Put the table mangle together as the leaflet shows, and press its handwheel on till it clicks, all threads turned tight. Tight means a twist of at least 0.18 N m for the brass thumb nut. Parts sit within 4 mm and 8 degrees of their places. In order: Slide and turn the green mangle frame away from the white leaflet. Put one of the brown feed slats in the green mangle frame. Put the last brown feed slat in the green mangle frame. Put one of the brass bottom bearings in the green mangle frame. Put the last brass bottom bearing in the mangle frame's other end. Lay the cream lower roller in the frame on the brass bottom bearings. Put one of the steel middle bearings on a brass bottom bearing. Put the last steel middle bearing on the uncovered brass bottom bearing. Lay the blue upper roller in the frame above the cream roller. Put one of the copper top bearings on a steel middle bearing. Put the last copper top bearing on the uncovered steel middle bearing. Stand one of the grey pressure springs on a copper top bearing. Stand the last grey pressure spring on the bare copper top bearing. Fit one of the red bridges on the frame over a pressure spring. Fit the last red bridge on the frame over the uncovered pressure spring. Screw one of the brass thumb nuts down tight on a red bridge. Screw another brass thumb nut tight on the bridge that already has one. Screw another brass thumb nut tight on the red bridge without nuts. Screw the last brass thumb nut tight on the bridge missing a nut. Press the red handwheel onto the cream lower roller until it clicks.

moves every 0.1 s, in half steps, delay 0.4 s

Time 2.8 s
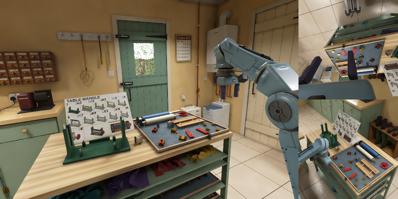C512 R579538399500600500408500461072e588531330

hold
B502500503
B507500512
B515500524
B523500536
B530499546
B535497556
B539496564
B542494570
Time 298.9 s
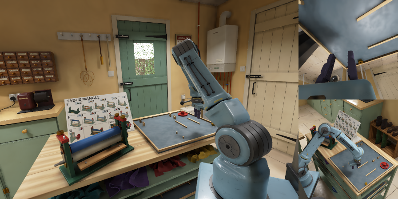C512 R578585472500600499489501599033e544490416

R557524527
R533516516
R514506507
hold
hold
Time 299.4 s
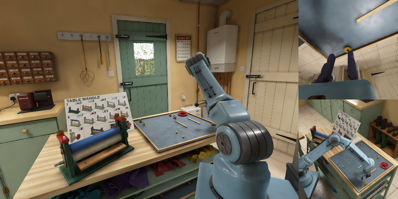C512 R604592484500600499486501599033e561503428

hold
hold
hold
R498502501500496500500
R498504499500492500500
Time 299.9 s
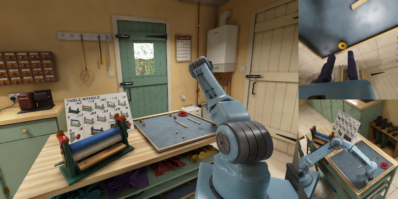C512 R607594485500600500486500599033e563504429

R498508499500486500500
R497510497500480500500
R497514497500482500500
R498518499500486500500
R498532501
R500544500
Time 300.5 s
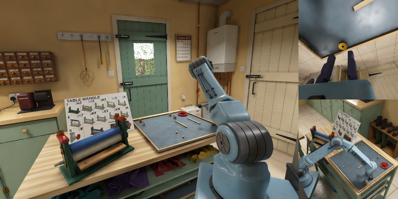C512 R606595485500600500478500598033e563504429

R500540500
R499526498
R501514496
hold
R501500498
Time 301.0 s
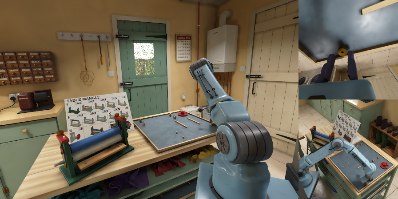C512 R606604485500600499470501595033e564508432

R499500498500498500467
hold
R500500500
hold
hold
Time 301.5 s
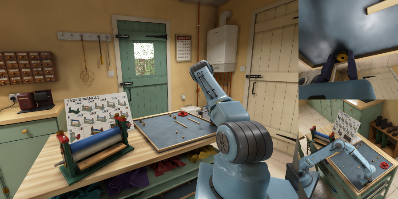C512 R606606484500600500470500595032e565509432

hold
hold
hold
R500488500
R495478497
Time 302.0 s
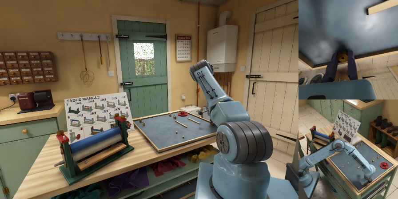C512 R606606484500600500470500595024e565509432

R474472486
R449472472500496500500
R424472456500484500500
R405472444500474500500
R396472440500468500500
R391474439500462500500
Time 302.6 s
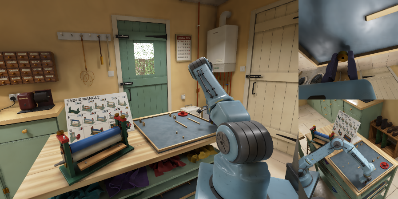C512 R600601481500600500468500595024e560503428

R391474439500458500500
R393474439498456501500
R393476439498454501500
R391474437500452500500
R393474439500450500500
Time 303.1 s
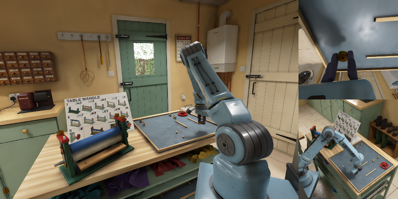C512 R572593465500600501440499580024e546486412

R393474439498448501500
R394476441498448501500
R391474437500446500500
R391474439500446500500
R394474441500446500500
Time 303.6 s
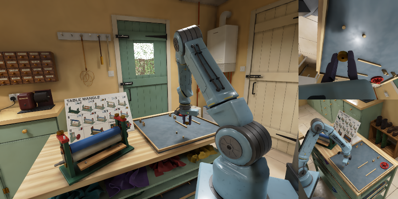C512 R543586448500600500410500544024e536474394

R393476439498444501500
R395476438499444502500
R391474439501442502500
R394474441500444500500
R391476439500444500500
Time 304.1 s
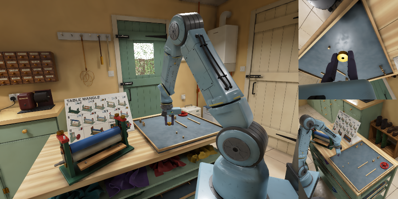C512 R510579429500600500401500488024e531468378

R391476439500446500500
R396476440500448500500
R391474439498446501500
R391476437499448502500
R393476439501450502500
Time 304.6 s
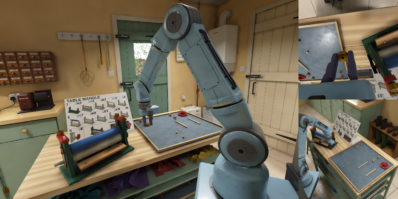C512 R484572414500600500418500443024e525467369

R393474437500450500500
R393476439500454500500
R391476439501456502500
R394476441501458502500
R391474439500460500500
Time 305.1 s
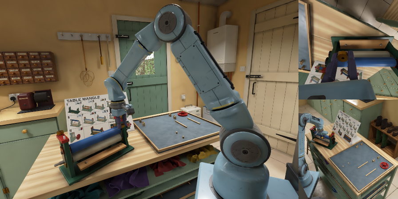C512 R451564395500600500459500409024e515471365

R393476439500466500500
R402482443498474501500
R415488450498480501500
R438496467501490502500
R462500481501496502500
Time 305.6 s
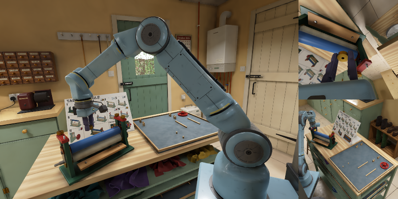C512 R422558378500600500495500400024e499481361

R483500490
hold
hold
hold
hold
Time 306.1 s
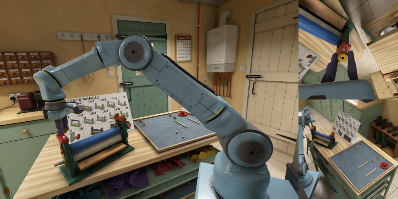C512 R410557371500600500502500400024e489491359

hold
R501502502
R501506502
R501508502502502499500
R500510500
R500510500
R500510500
R500510500
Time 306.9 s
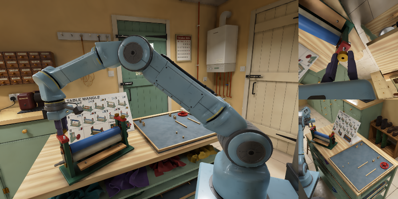C512 R410558371500600500502500400024e489491359

R500510500
R500510500
R500510500
R500508500
R500500500
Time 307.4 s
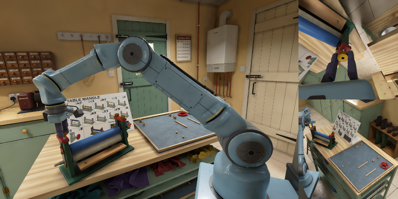C512 R410561371500600501501501400024e488491359

hold
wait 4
R500500500500502500500
R498500501500512500500
R496500501500524500500
R496500501500530500500
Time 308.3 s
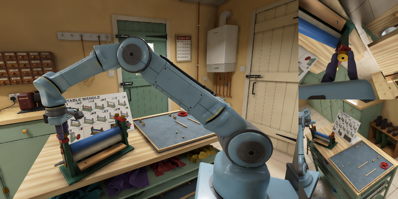C512 R410562371500600501501501400024e488492359

R496500501500532500500
R496500501500532500500
R496500501500532500500
R496500501500530500500
R497500503500530500500
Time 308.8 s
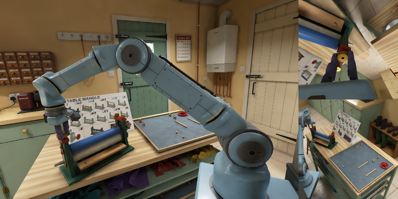C512 R409562371500600500480500402024e487492357

R497500503498530501500
R495500503498528501510
R488500511500516500500
R484500519500506500500
R488502526
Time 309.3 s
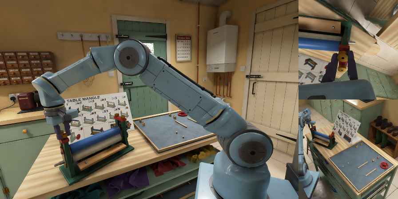C512 R408562372500600500452500412024e486493356

R496502532
R507502535
R519502532
R523500519
R525500508
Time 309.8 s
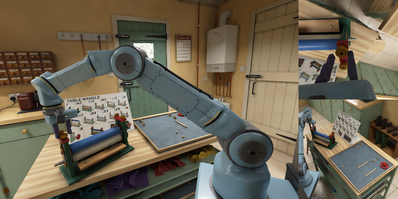C512 R405562376500600500445500416034e483497358

R529500499
R529500491
R523500484
R520500482
R514500476
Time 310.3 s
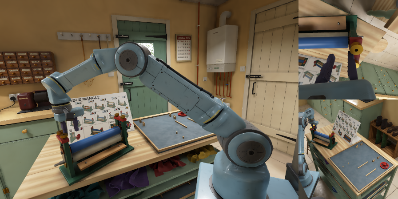C512 R411562381500600500445500416034e487492360

R503500472
R492500469
R482500472
R476500479
R470500489
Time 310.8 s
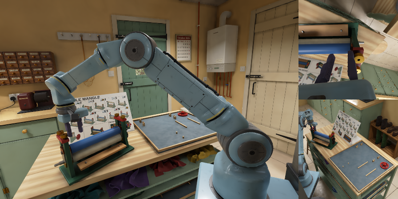C512 R416562376500600500445500416034e491488357

R468500502
R471500516
R476500521
R479500524
R486500526
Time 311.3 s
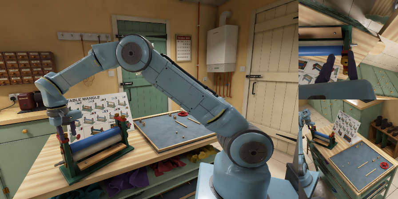C512 R409562371500600500446500416034e487492355

R496500532
R507500535
R519500534
R524500521
R523500510
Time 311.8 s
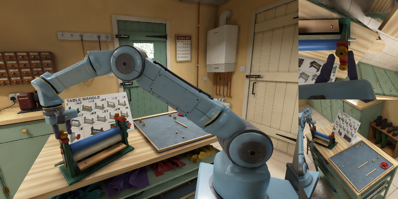C512 R405562375500600499446500416034e483497358

R527500499
R529500491
R525500483
R522500480
R513500478
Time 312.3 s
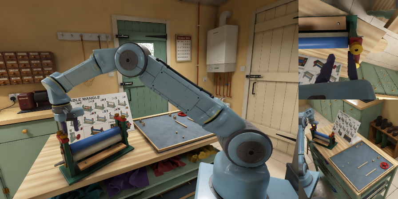C512 R411562380500600500445500416034e487493360

R503500472
R492500471
R482500472
R477500481
R473500491
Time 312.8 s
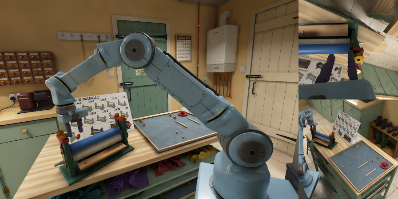C512 R416562376500600500445500416034e491488357

R468500502
R471500514
R474502521
R479502524
R487502528
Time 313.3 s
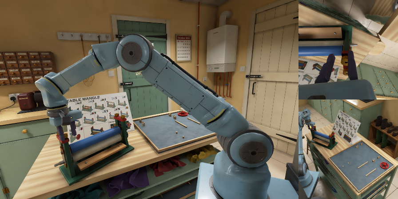C512 R410562370501600500446500416034e487492355

R495500534
R508500537
R519500534
R524500521
R523500510
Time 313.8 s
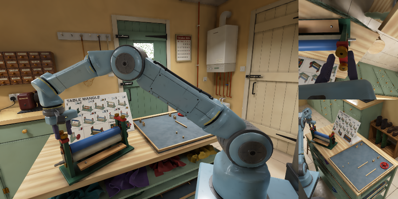C512 R405562376500600500446500416034e483497358

R529500499
R528500489
R525500483
R520500482
R512500476
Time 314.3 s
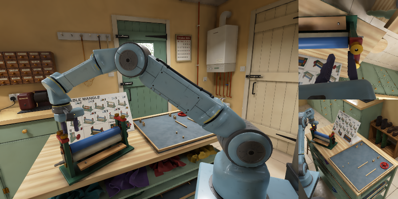C512 R411563381500600500445500416034e487493360

R505500472
R494500469
R484500471
R478500481
R472500489
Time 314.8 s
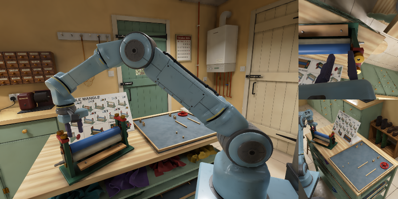C512 R416563376500600500445500416034e491488357

R467500500
R470500512
R484502510
R495502505
hold
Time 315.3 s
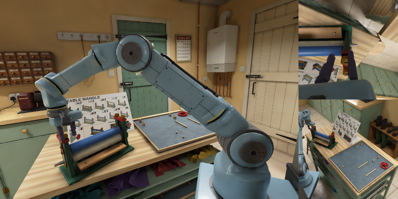C512 R410563370500600500446500416034e487492355

R501500502500500500466
hold
hold
hold
hold
hold
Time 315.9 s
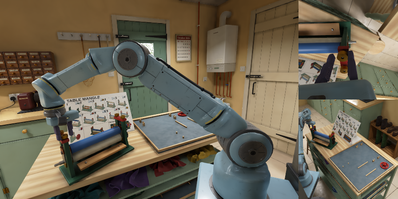C512 R408563372500600500446500416027e486494356

R499500502500502500500
R499500502500514500500
R497500503500524500500
R497500503500526500500
R497500503500522500500
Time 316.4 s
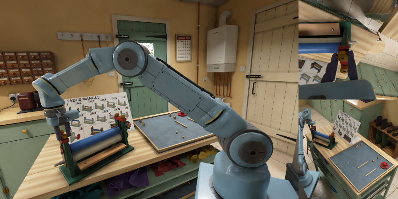C512 R408563372500600500445500416025e485494356

R499500502500514500500
hold
hold
R499500502500516500500
R497500505502534499500
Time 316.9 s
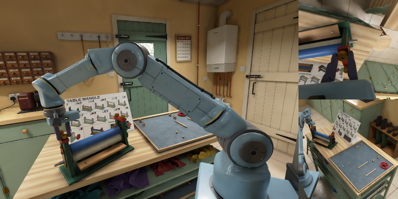C512 R408563372500600500431500428025e485494355

R496500507502552499500
R496500507502566499500
R496500509502572499500
R498500509500574500500
R499500511502574499500
